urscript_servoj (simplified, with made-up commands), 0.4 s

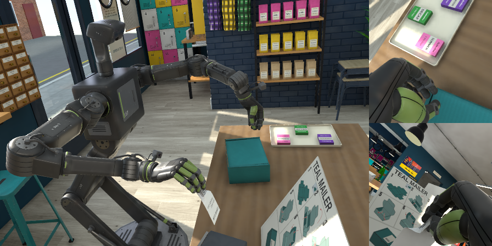R joints 48 93 -74 124 -36 -49 122, 499 -429 1023, 80 -14 -59, 58 -10 81, 0, tips 11 47 121, 21 51 123, 4 58 126, -12 52 120, -27 54 110. L joints 96 16 -100 65 78 -82 115, 626 91 960, 1 -36 -93, -49 -81 31, 9, tips 16 -37 122, 21 -61 125, 4 -63 125, -13 -62 122, -28 -65 110. Torso joints 410. Base. Camera 692 -1099 1523, -28 87 -40, 96 26 -12
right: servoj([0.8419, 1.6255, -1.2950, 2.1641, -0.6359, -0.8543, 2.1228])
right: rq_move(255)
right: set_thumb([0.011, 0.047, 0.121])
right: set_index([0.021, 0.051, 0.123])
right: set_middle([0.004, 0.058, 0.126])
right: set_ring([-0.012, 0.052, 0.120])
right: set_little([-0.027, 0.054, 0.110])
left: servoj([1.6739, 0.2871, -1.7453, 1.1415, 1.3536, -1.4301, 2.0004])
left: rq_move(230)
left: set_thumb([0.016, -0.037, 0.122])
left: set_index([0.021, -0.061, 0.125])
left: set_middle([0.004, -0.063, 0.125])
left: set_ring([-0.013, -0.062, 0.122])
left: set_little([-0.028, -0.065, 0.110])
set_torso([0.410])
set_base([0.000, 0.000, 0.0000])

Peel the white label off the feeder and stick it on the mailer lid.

right: servoj([0.8597, 1.3888, -1.2572, 2.2183, -0.5332, -0.9624, 1.8693])
right: set_thumb([0.025, 0.059, 0.116])
right: set_index([0.020, 0.044, 0.120])
right: set_middle([0.004, 0.046, 0.120])
right: set_ring([-0.013, 0.054, 0.121])
left: servoj([1.7095, 0.2204, -1.7339, 1.1419, 1.4631, -1.5467, 2.0838])
left: rq_move(218)
left: set_thumb([0.015, -0.032, 0.124])
left: set_index([0.021, -0.062, 0.125])
left: set_middle([0.004, -0.062, 0.126])
set_base([0.000, 0.000, -0.0001])
